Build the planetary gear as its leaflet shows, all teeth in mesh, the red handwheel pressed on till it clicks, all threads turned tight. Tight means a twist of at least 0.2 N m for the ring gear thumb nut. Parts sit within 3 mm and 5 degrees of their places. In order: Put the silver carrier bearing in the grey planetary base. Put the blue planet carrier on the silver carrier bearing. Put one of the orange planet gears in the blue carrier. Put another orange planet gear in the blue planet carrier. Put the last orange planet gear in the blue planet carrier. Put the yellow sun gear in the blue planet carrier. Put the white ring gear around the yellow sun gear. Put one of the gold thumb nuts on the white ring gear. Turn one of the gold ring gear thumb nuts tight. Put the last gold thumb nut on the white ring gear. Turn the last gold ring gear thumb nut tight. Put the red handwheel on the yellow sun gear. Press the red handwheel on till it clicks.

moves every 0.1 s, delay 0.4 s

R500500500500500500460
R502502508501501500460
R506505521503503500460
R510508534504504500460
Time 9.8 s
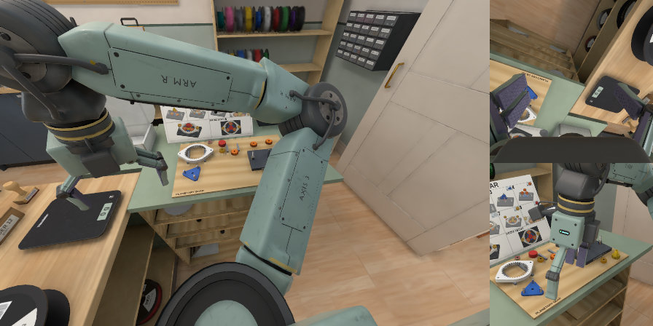C546 R440572296487599502419491442120e529542318

R512510543505505500460
R513510547506506500460
R514511550507507500460
R514511550507507500460
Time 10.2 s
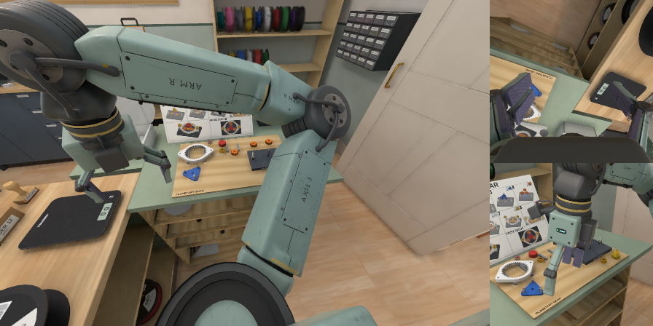C546 R441573302487599505417493444106e531544318

R513510548507506501460e512513498
R513511550508506501500e512513498
R513511549508507501500e510511498
R514510549507507501500
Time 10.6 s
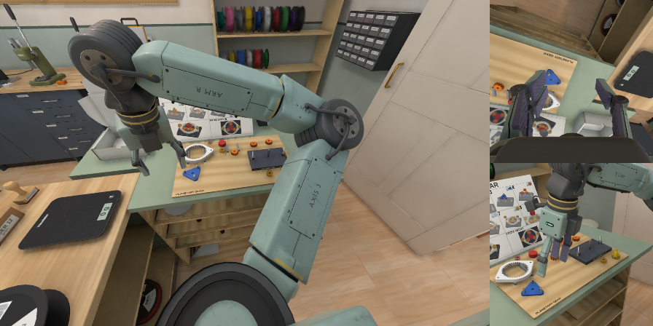C546 R447578323488598515413497451070e538549316

R514511550507506501500
R513511549507506502500
R513511550508506502500
R514510550508506502500
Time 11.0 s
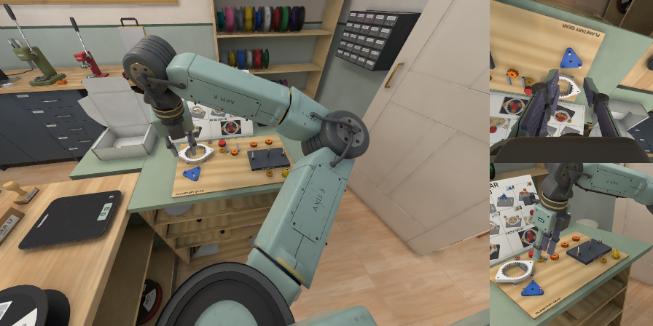C546 R453583345489596525408500460035e543554316

R513510549507506502500
R511509542506505502500
R508507532506504501500
R505503520504503501500
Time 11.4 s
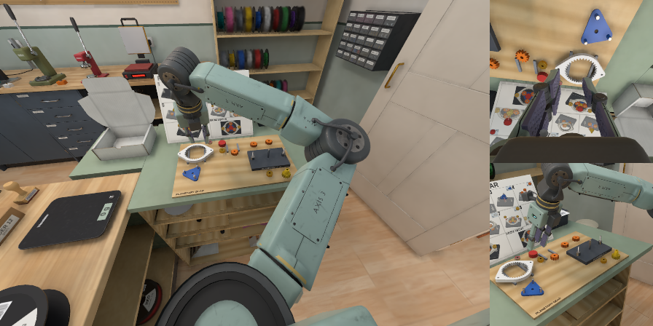C546 R458588367489593536405501468035e545559315

R502501508
R500500502501500500500
hold
hold
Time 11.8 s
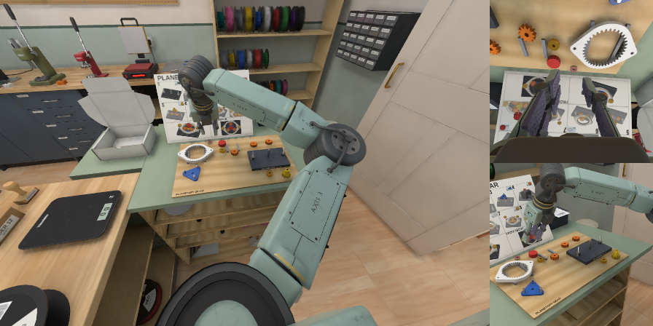C546 R463592383490590543403502475035e546562316

hold
R498502502499496498494
R497504505497492496500
R497507508496488494500
R497508509495486493500
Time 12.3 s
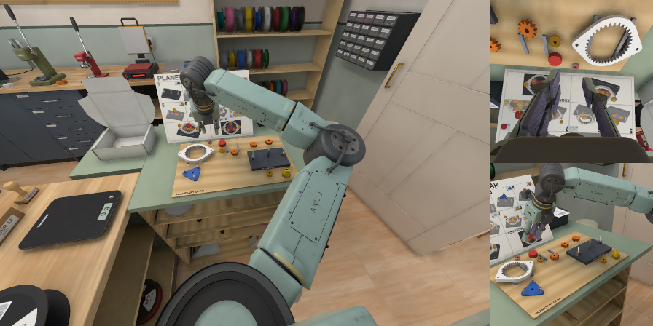C546 R463592384490589544403502476035e546563316

R497508509495485492500
R497508509495485492500
R496508509495485493500
R496508509495485494500
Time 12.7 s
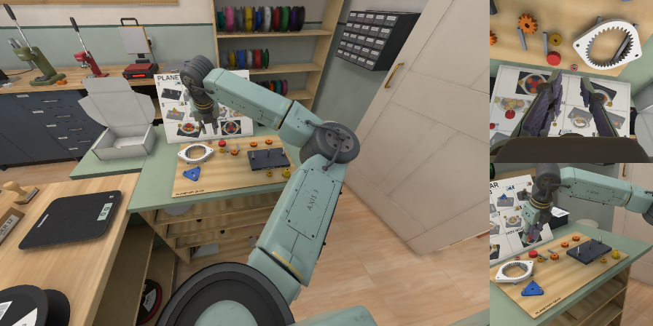C546 R462594386491591540407506465029e543563318

R496508509494484494500
R496508510494484495500
R496508510494484495500
R497508509495484495500
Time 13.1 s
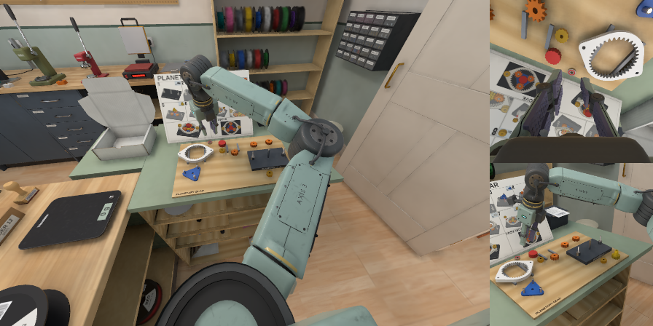C546 R461597390493595530418512444029e537563322

R497508509495484496500
R497509509494484496500
R496509510494484496500
R496508509495484497500
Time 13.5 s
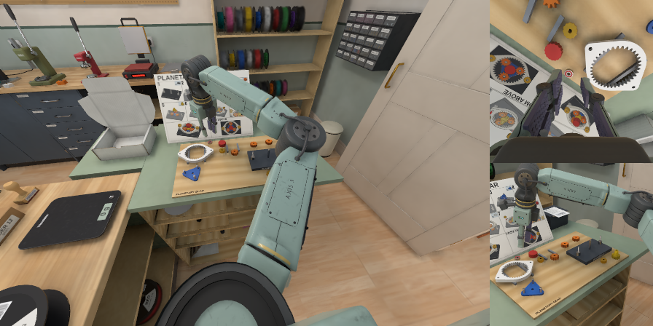C546 R459601395495598520436512424029e529563326

R496510509495484498500
R496514509494484498500
R497522507495488498500
R498527504497492499500
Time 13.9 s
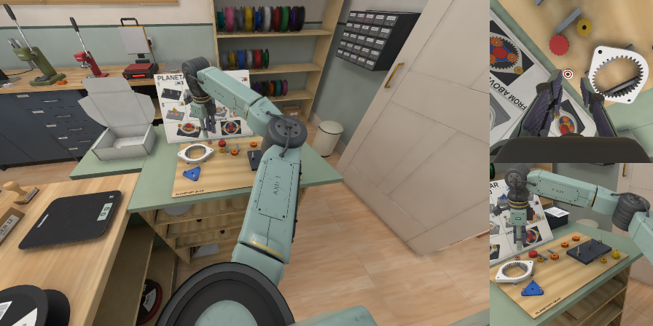C546 R457605399498600510457508410029e520565329

R500524502
R500517501
R500510500
hold
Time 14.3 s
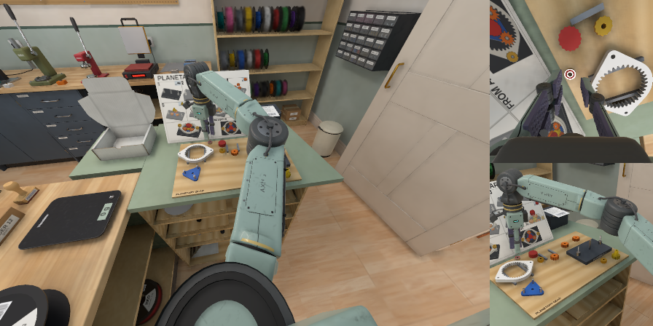C546 R456611402499600501478501402029e511568332

R500500500
hold
R500500500500500500491
hold
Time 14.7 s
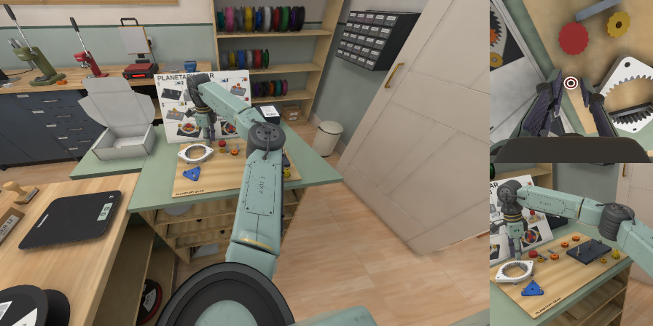C546 R456619403499600500481500402029e511572333

hold
hold
R500500500500500500497
hold
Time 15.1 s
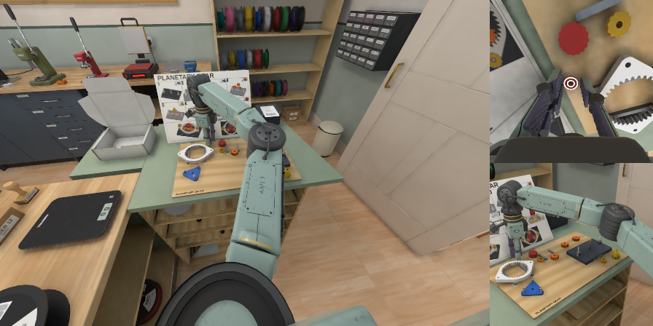C546 R456620403499600500481500402026e511572333

R501498500
R504488499
R509479496
R523480489
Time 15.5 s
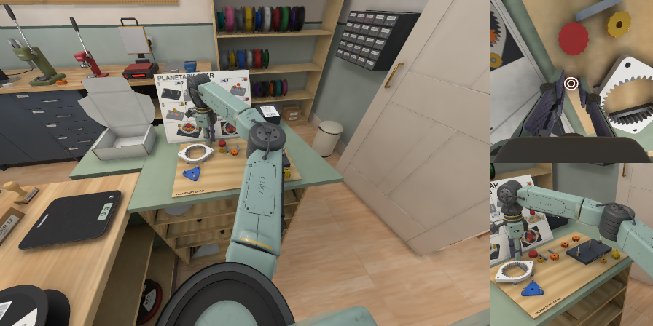C546 R456619403499600500481500402021e511572333

R537487484e539499489
R545491481500500500500
R545493480e545492480
R545493480e542486477
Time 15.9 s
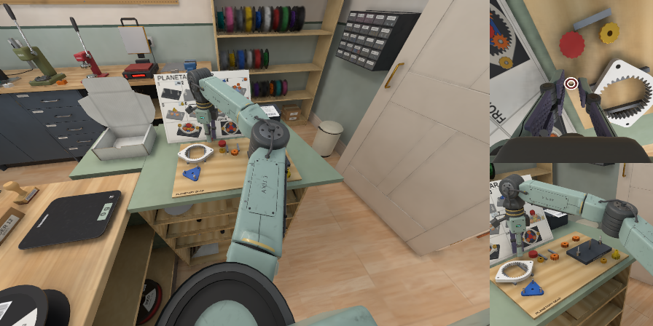C546 R459613401500600500481500402021e513569332

R545493481
R546493480
R545493480e534491474
R545493480e531484471
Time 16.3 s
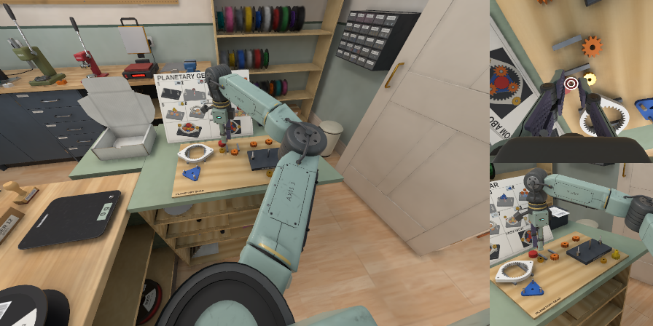C546 R478609393500600501482501402021e532567325

R544493481e528488471
R545493481
R542494482499500500493
R532496486
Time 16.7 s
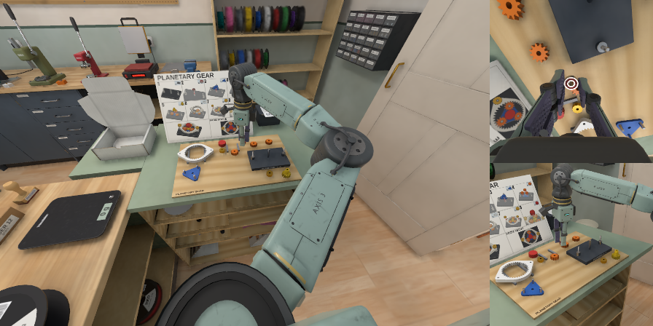C546 R498606385500600501481501402021e549563314

R520499491
R511500495500500499504
R506500498
R504500499
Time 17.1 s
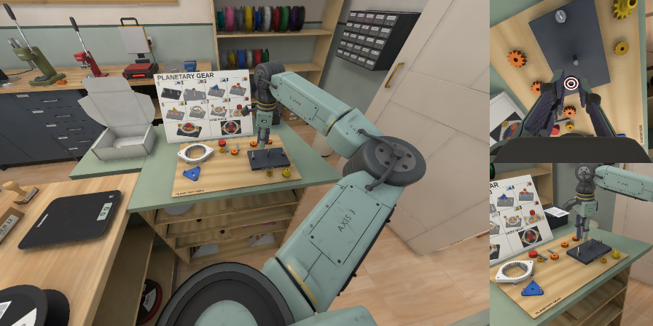C546 R517603377499600500481500402021e561560301

hold
hold
hold
hold
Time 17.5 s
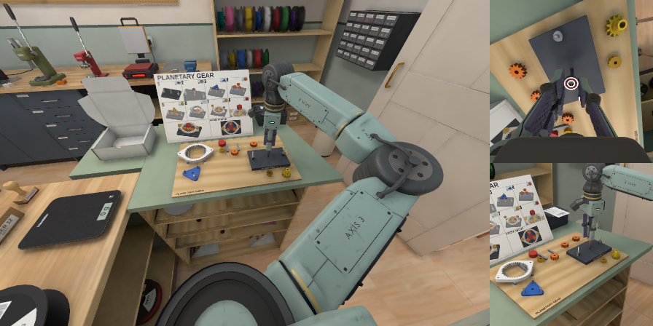C546 R522603375500600501482501402021e564560297

R500502499
R500504499
R500505500
R500507500
R500512500
R500517500
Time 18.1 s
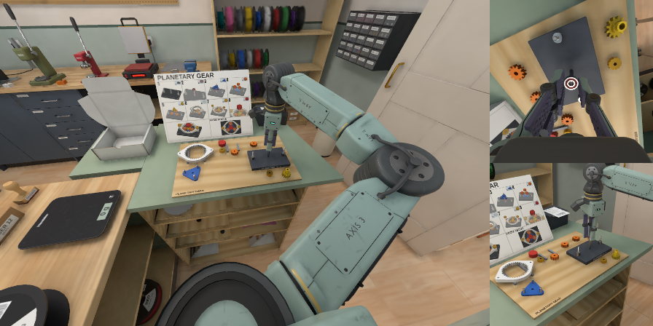C546 R522604374500600500481501402021e565560297

R500520500
R500519500
R500514500
R500509500
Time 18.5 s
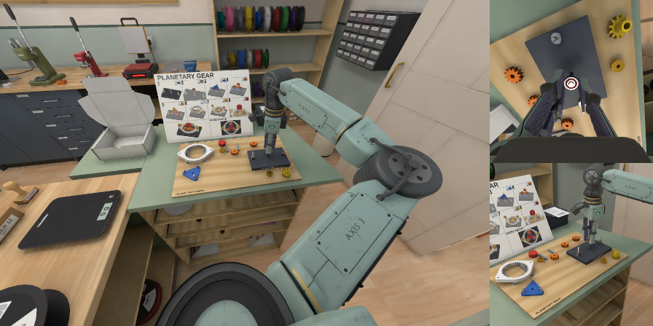C546 R522608375500600501481501402021e565562297

hold
hold
R500501500500500500510
R500501500500500500508
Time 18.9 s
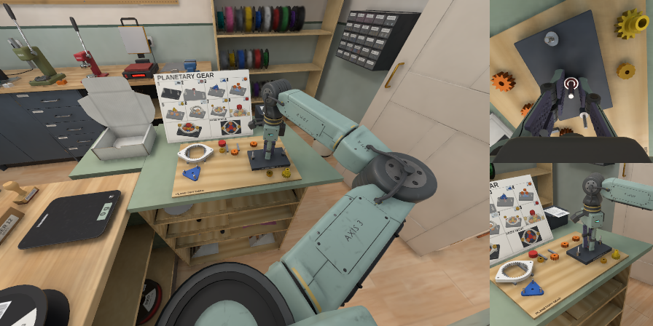C546 R522615374500600500482500402021e566565296

hold
hold
hold
hold
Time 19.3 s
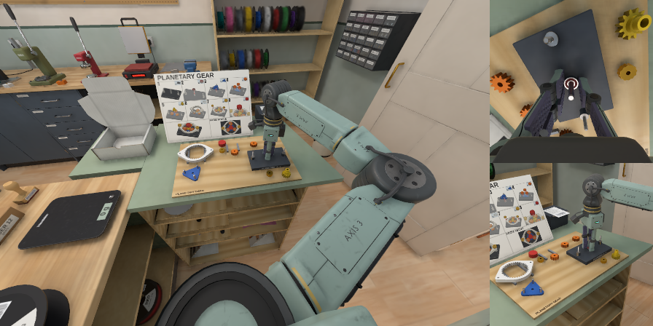C546 R522616375500600500482500402024e567566297

R500487500
R498474499
R490465496501497501500
R481466492503494501540
R468477487505491502540
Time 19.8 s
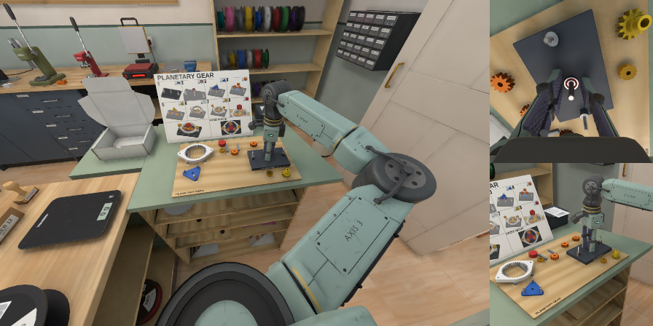C546 R522615374500600500482500402029e567566297

R458492483506488502540
R454499482506487502540
R452500482507486502536
R454500482507487502500
